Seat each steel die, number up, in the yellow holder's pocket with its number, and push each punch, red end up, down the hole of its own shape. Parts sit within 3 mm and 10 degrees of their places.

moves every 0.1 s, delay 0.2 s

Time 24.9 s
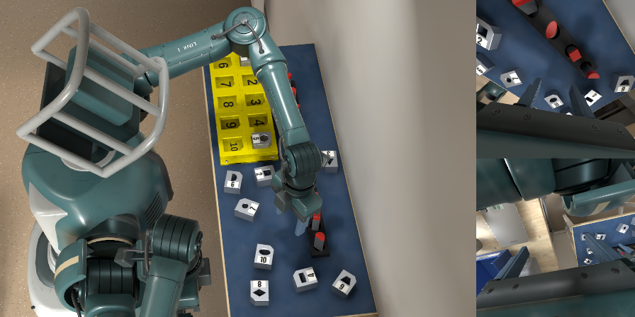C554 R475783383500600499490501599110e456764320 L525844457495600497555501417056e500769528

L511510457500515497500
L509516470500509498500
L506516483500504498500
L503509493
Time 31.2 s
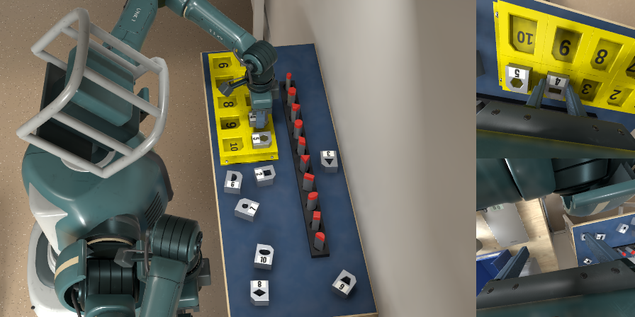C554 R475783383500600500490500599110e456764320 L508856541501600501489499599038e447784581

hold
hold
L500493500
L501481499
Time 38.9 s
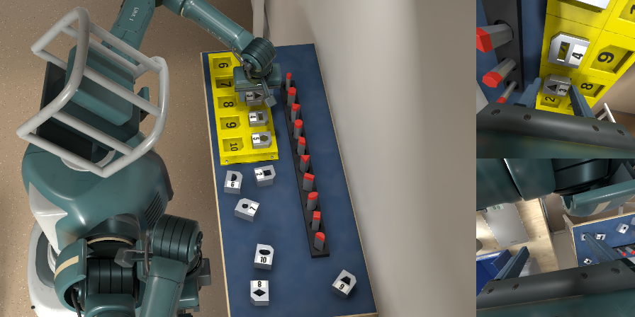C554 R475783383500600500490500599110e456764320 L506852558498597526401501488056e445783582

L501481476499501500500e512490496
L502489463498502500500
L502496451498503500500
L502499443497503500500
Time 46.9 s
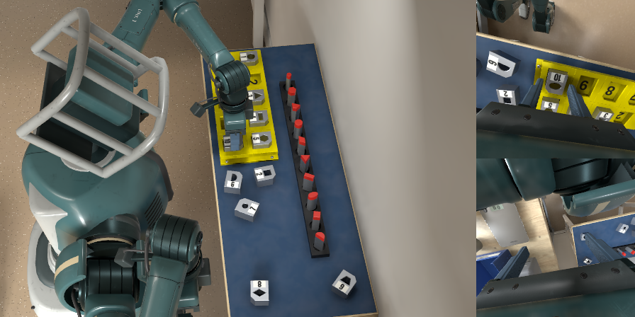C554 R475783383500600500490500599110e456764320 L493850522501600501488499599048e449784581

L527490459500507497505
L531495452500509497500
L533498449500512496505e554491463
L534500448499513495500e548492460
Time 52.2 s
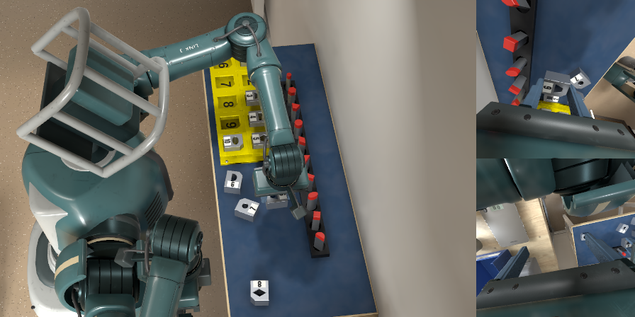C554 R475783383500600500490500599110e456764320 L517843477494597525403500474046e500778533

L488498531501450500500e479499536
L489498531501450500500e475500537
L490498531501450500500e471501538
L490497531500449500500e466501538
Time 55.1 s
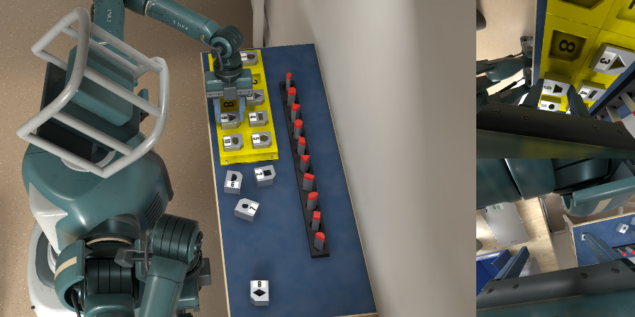C554 R475783383500600500490501599110e455764320 L490854539503597475599500512046e422788584

hold
L500501500500500500510
hold
hold
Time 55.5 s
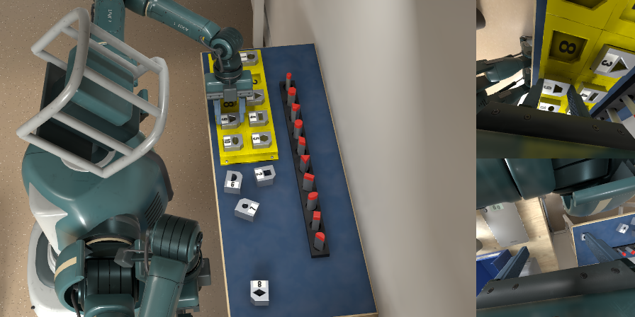C554 R475783383500600500490500599110e455764320 L490855539503597475599500512046e422788584

hold
L500498500
L500490500
L500481499
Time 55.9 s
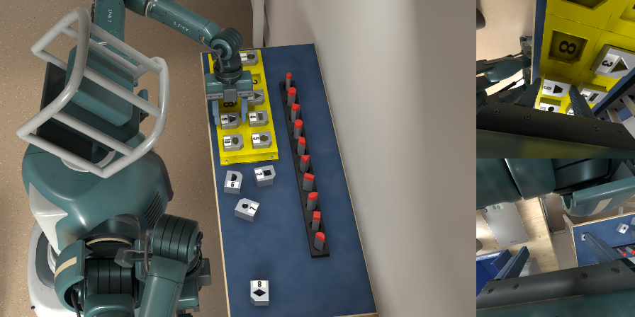C554 R475783383500600500490500599110e455764320 L490855539503597475599500512056e422788584

L501479494500501500500
L502482487501503500503
L504489475502505500500
L505496464504507500500
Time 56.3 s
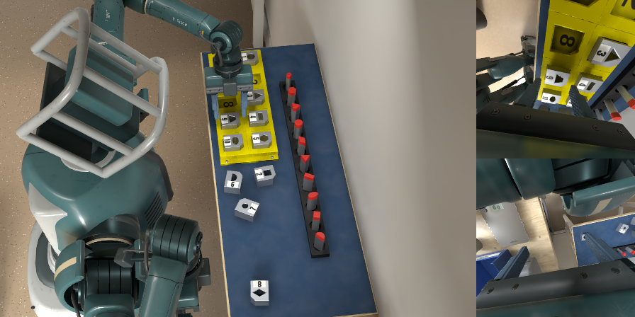C554 R475783383500600500490500599110e455764320 L491848537503597475599500511056e422788584

L507500454505510501500e552487496
L508500448506513500503e567484489
L509500446508515499500
L508501444508516499500
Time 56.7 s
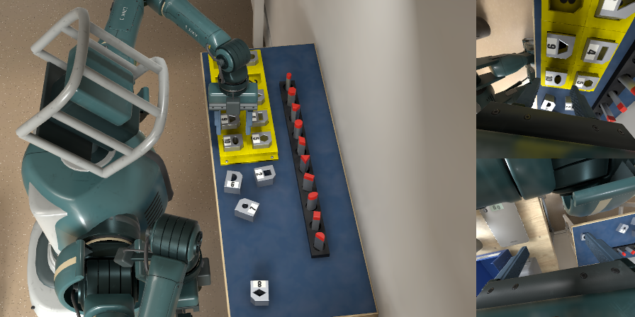C554 R475782383501600499490501599110e455764320 L494846518500599483600500496062e445783582

L509501444507516499500
L509500445506515499500e567487455
L509501449505513498500
L508504455505510498500
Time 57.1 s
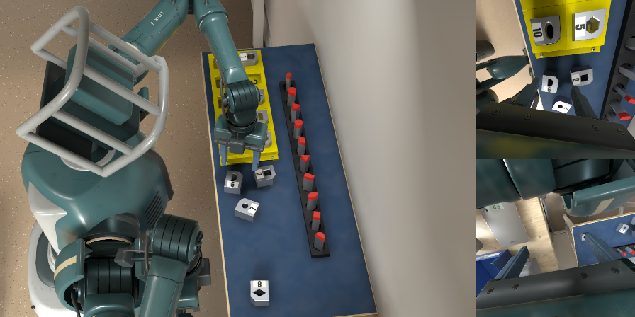C554 R475783383500600499490501599110e455764320 L498846496498600493597500475062e469779572

L506509465503507499500
L504512476501504499500
L502509488500502499500
L501504496
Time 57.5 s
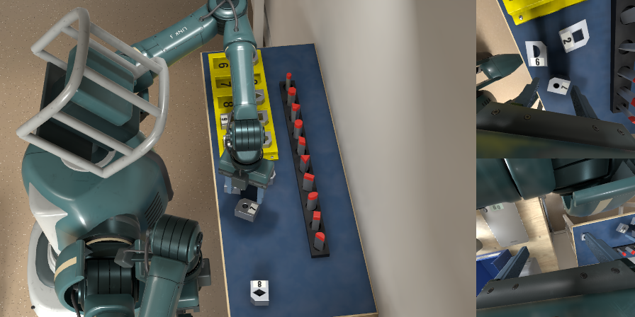C554 R475783383500600500490501599110e455764320 L501849478500600500593500462062e490777552

hold
hold
hold
L501507499
L501513498500501500500
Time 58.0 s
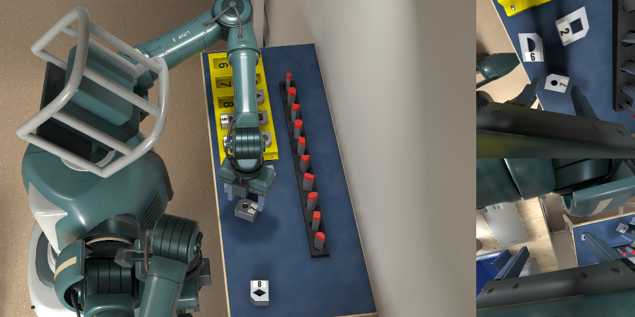C554 R475783383500600500490500599110e455764320 L501851476500600500592500461062e492778549

L501513498
L500510499
L500508500
L500505500500500500475
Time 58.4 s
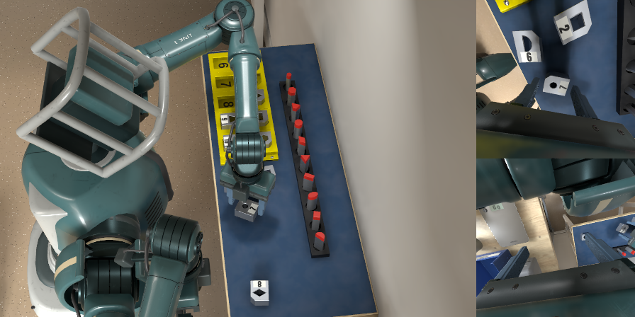C554 R475783383500600500490500599110e455764320 L502855476500600500592500460062e493781548

L500502500
L500501500
hold
hold
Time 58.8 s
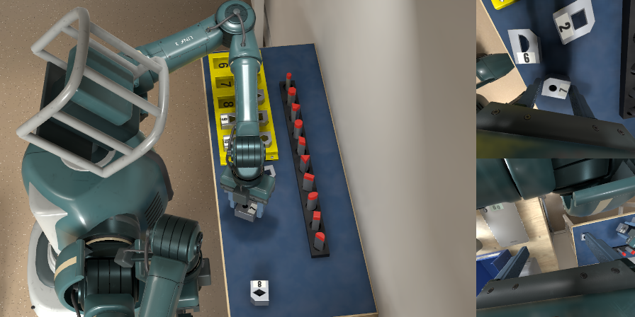C554 R475783383500600500490500599110e455764320 L502857476500600500592500460050e494782547

hold
L500498500
L500488500
L501476502
L504473511500505500500e490482512
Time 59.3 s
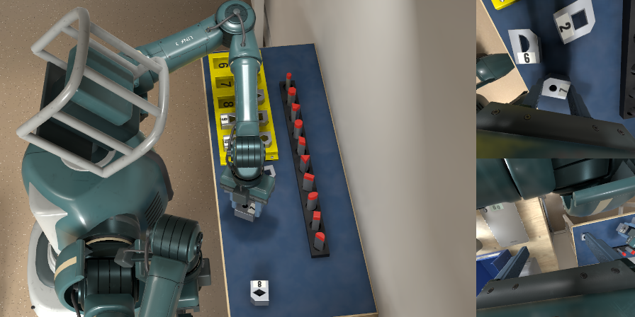C554 R475783383500600500490500599110e455764320 L501857476500600500592500460046e494782547

L507475522500511500500
L510482538499521500500
L510488552499532500500
L507494558500540500500
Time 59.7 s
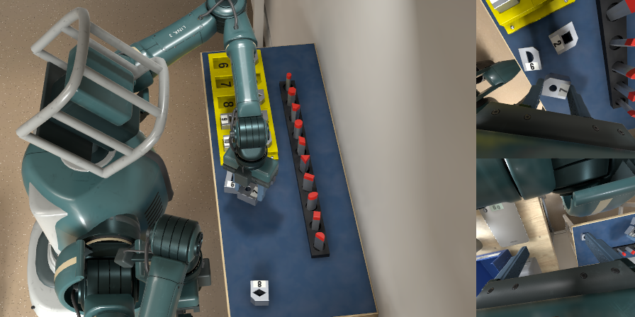C554 R475783383500600500490500599110e455764320 L504846483500600500586500450046e489776552

L504497557500544500500
L501499555500546500500e455504531
L499500554500546499500e454503526
L498499551500547499500
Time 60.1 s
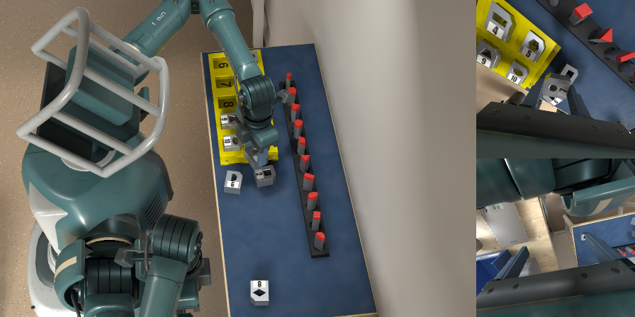C554 R475782383500600500490500599110e455764320 L506844507500600499543499410046e471778570

L498499550500547499500
L496499550500547499500
L492499550500547500500
L489499550500547500500
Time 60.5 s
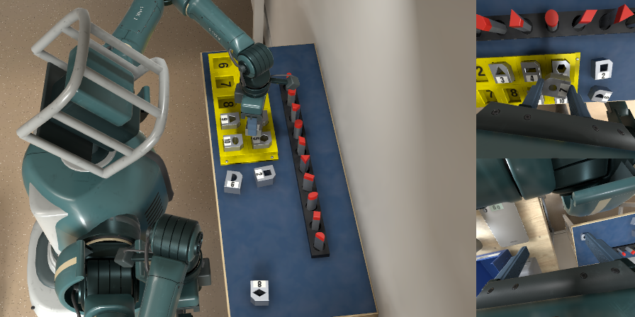C554 R475782383500600500490500599110e455764320 L505844533500600499467500406046e448782581

L484499551500547499500
L480500553500546499500
L475502552501542499500
L472505549501537500500
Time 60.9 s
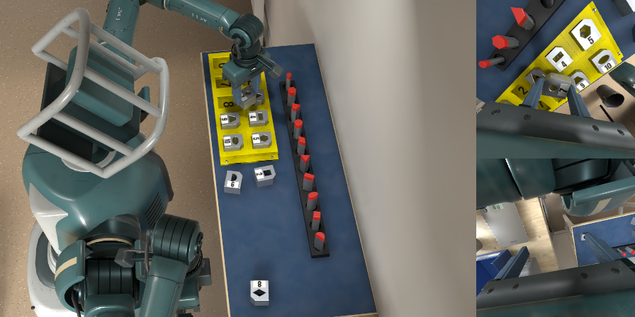C554 R475783383500600500490500599110e455764320 L499844552500600499419500441046e433785584

L476511537501527500500
L483515525500516500500
L491511512500507500500
L497505504
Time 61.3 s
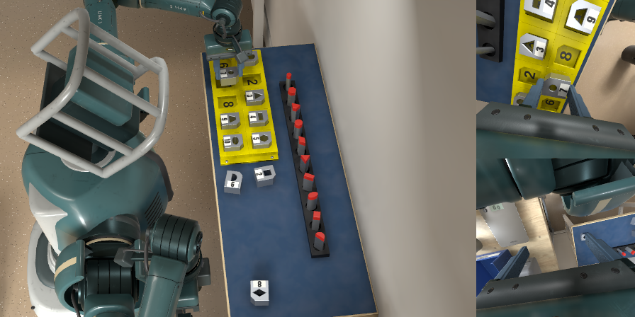C554 R475782383500600500490500599110e455764320 L488848571501600500401501484046e415789583

L500500500500501500500
L501499499
hold
hold
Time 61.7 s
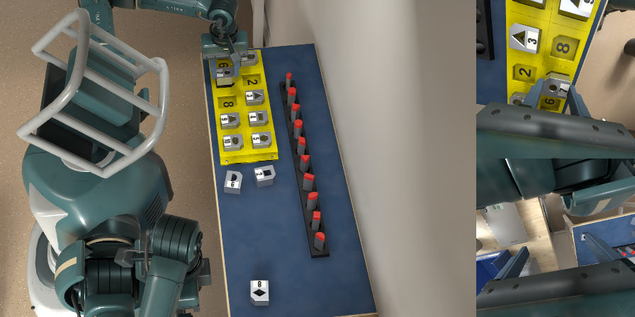C554 R475783383500600500490500599110e455764320 L487850573500600500401500489046e412790582

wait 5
L499502500501500500500
L498505501
L498507501
L499506500
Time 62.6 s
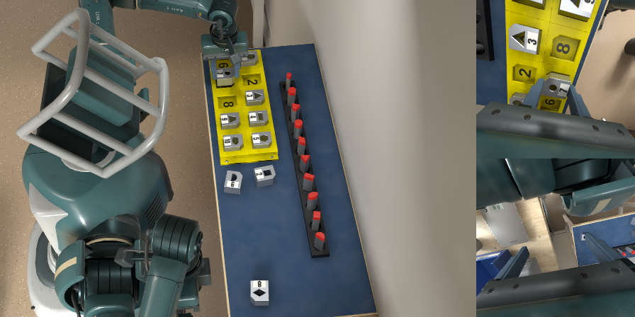C554 R475783383500600500490501599110e455764320 L486851573500600501401500489046e413790582

L500506500
L500505500
L500505500
L500504500
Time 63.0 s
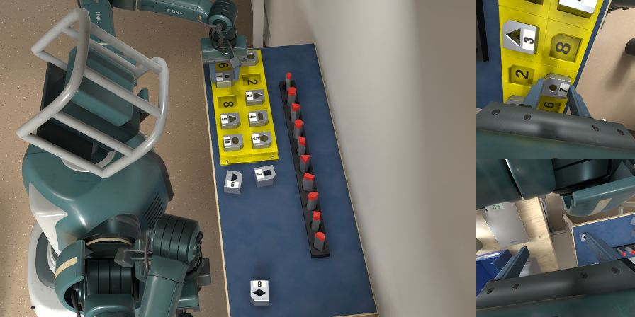C554 R475783383500600500490500599110e455764320 L486854573500600501401500489046e412790582

L500502499
hold
L500501500
hold
L500502500500500500510
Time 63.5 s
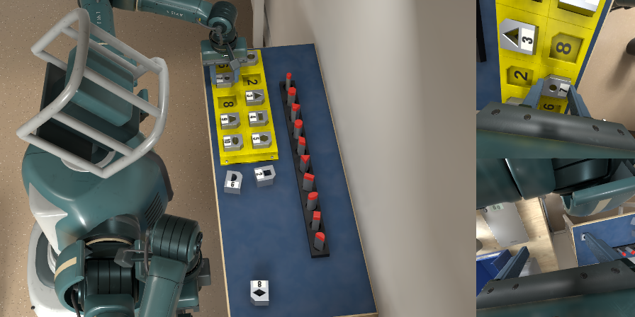C554 R475783383500600500490500599110e455764320 L486856573501600501401501489046e413790582

hold
hold
hold
L500498500
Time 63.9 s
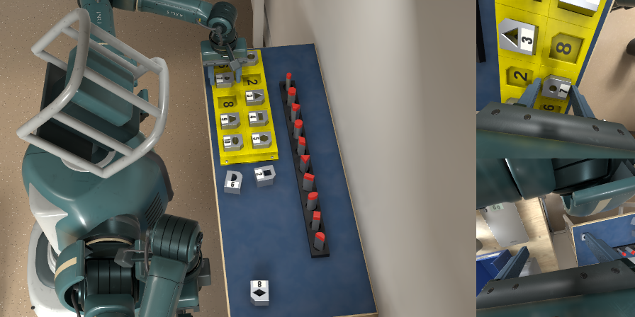C554 R475783383500600500490500599110e455764320 L486856573501600501401501489056e413790582

L500487500
L500476498
L501473491
L503477481
L505486464501501501500
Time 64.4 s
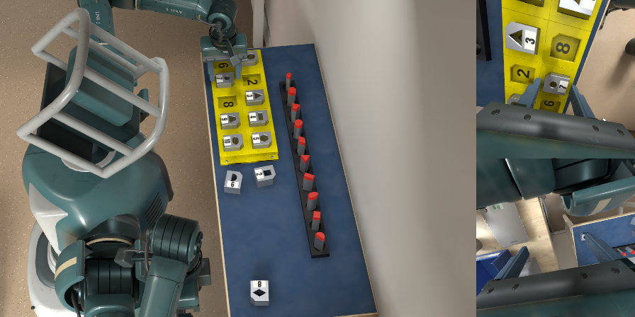C554 R475783383500600500490500599110e455764320 L486851573501600501401501489056e412790582

L506494450
L508498441
L509499437499501500500e543491503
Re500499500 L509500435e551486500
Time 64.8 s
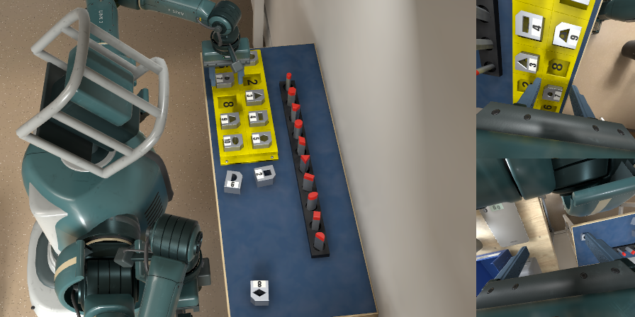C554 R475783383500600500490501599110e455764320 L488844559500600502401501489056e418788583

L508501435499502500500e559485494
L508500436e564485488
L508500436499501501500e569485479
L509500436499502500500e568486473
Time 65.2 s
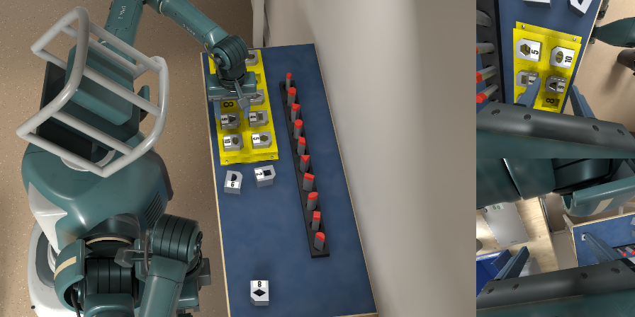C554 R475783383500600499490501599110e455764320 L493844527501600501400501492056e447782581

L510500436e567488464
L510500435499502500500
L510501435
L510500434499501500500
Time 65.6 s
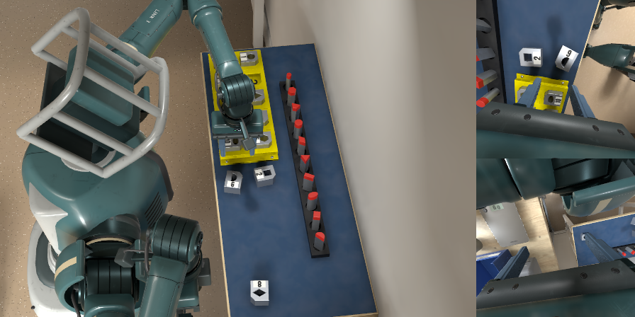C554 R475782383500600499490501599110e455764320 L496844503501600501400501493056e469777571

L510500433499502500500e546496439
L511500433
L511500433499501499500
L511500434499501499500
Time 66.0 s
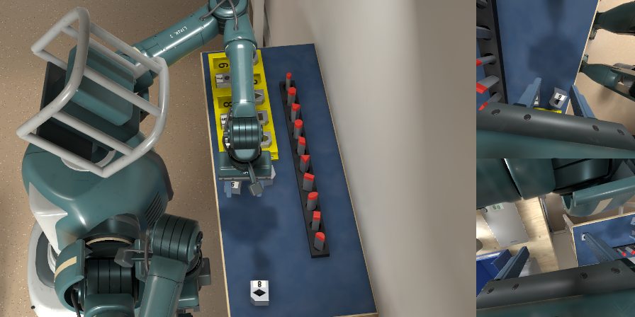C554 R475783383500600499490501599110e455764320 L501844471500600501400500496056e497775540

L511501434499502500500
L511503436
L510507441
L508513454
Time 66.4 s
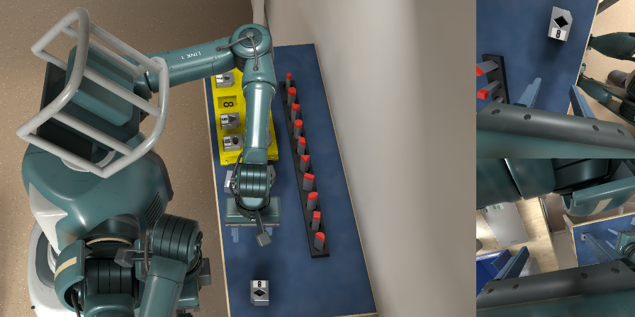C554 R475782383500600499490501599110e455764320 L505844442499600501400499498056e505778513

L506517469499501499500
L505513485
L503506496
hold
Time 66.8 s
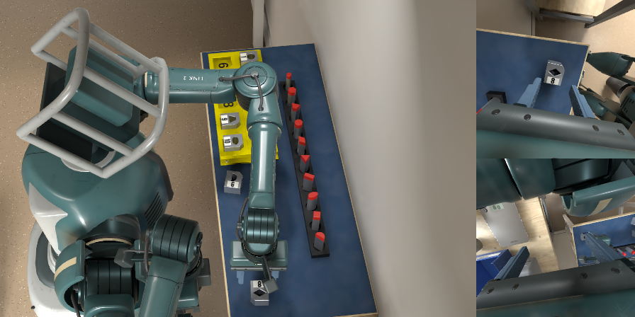C554 R475783383500600499490501599110e455764320 L507849426499600500400499499056e505781499

L501500500
hold
hold
L501506499
L502511498500499500500
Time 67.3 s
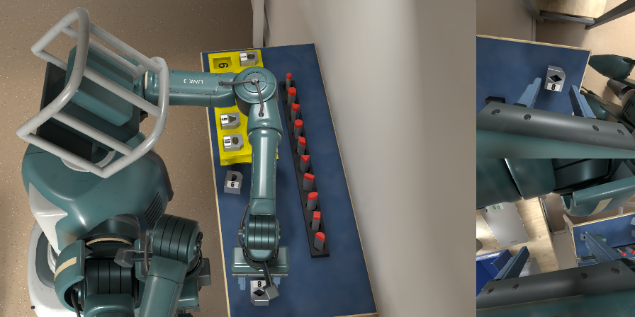C554 R475783383500600500490500599110e455764320 L508851425500600500400500499056e505782498

L502513498
L501511499
L500508500
L500505500500500500473
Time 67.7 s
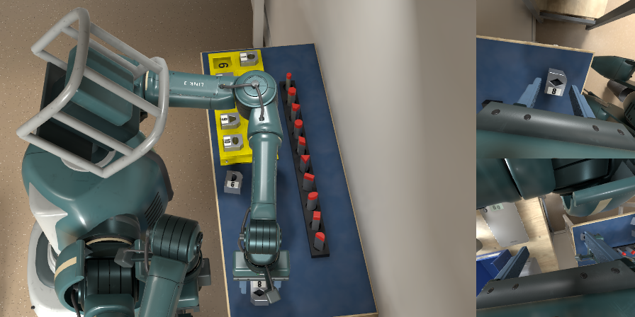C554 R475783383500600500490500599110e455764320 L508855424500600500400500498056e505784497

hold
hold
hold
hold
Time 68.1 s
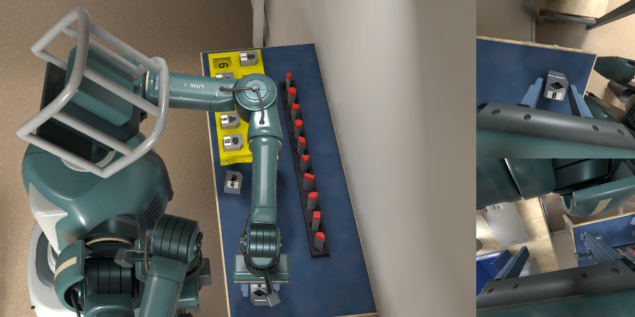C554 R475783383500600500490500599110e455764320 L508857424500600500400500498041e505786497

hold
L500498501
L501489503
L503479506500499500500
L506478520500495500500
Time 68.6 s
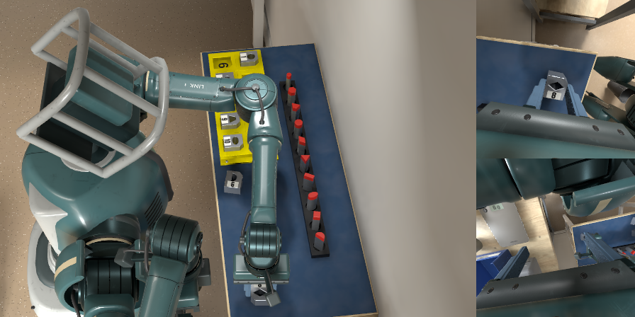C554 R475783383500600500490500599110e455764320 L508857424500600500400500498038e505786497

L509482536500491500500
L510488552500487500500
L507492561500483500500e493488558
L502495565501479500500e488490560
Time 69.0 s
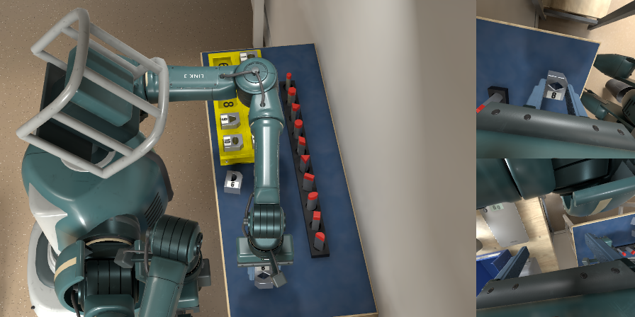C554 R475783383500600500490500599110e455764320 L511849433500600500400500491038e505781506

L498495565501477500500e482492561
L496496565501475501500e476494561
L495496565500473501500e470495558
L495496564500473500500e465497555
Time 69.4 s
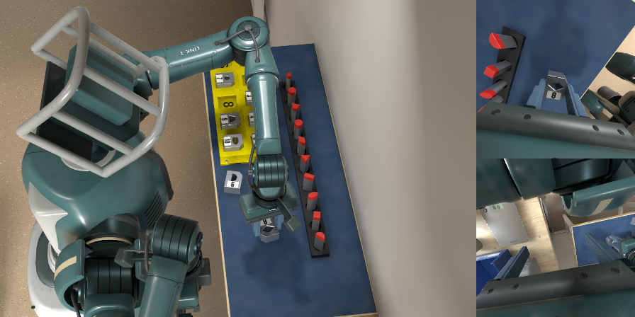C554 R475782383500600500490500599110e455764320 L512846460501600500407501463038e500777533

L495496564501472500500e460499553
L495496564501472501500e455499549
L494497564500472501500
L493496564501472500500
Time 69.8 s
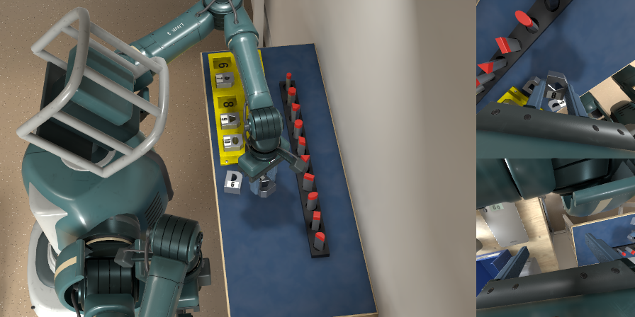C554 R475782383500600500490500599110e455764320 L510845488501600500429500429038e485776557

L492496565501472500500
L488496564500474500500
L483496563501475500500
L478496561501477500500
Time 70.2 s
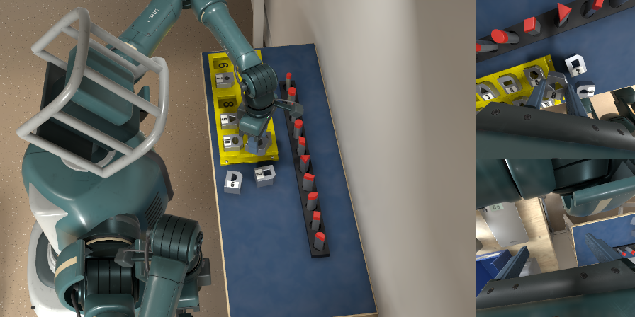C554 R475783383500600500490500599110e455764320 L507843516500600499464500407038e462778575

L474497558500480500500
L473501551500484501500
L475506541501488501500
L482515528501492500500
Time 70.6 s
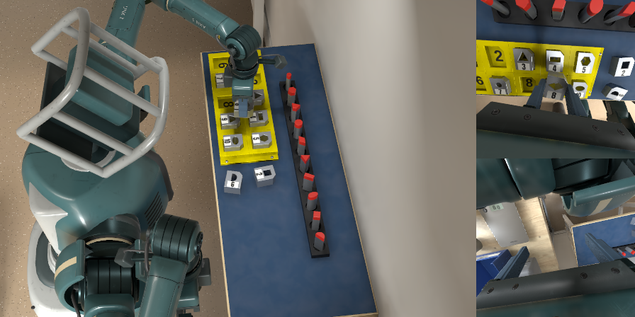C554 R475783383500600500490500599110e455764320 L497842542501600499498499400038e434784584

L489521517501496500500
L495516508
L499506502500499500500
L500501500
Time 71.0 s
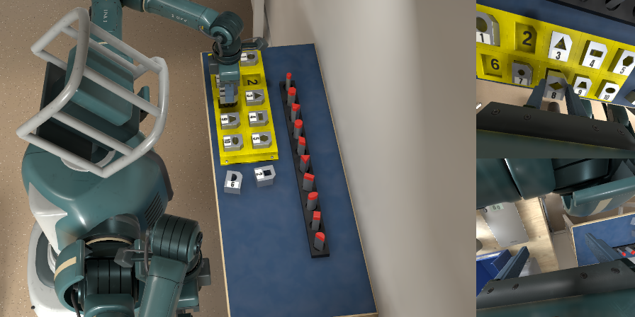C554 R475782383500600500490500599110e455764320 L489848556500600500511500401038e420789583

L500500500500500500500
hold
hold
L500502500
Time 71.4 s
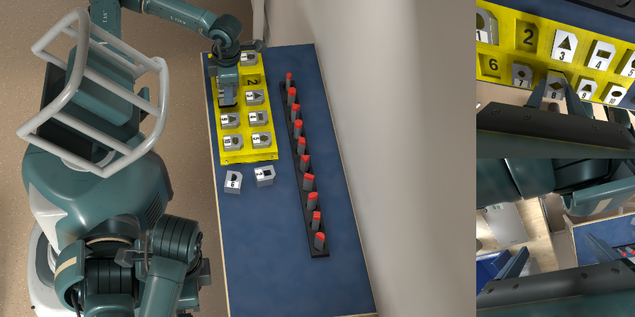C554 R475782383500600500490500599110e455764320 L489850556500600500512500401038e419789583

L499505500
L499506500
L500505500
L500505500
